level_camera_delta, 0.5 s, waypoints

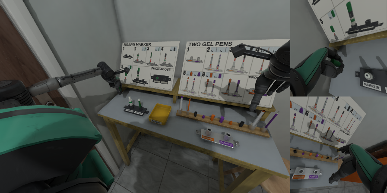R 356 265 305, 0 100 0, 71 0 70, 96, tips 15 -12 123, 21 106 124, 4 106 125, -13 107 122, -28 104 102. L -212 382 615, 0 100 -1, 13 -1 -99, 11, tips 14 -33 124, 25 -60 125, 5 -59 125, -10 -43 56, -22 -42 51. Base. Camera 493, -6 58 81, 99 10 0

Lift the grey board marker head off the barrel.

R500501500 L496579503501524499489t502481493i497513495m501509496r500500500l500500500 B500500500
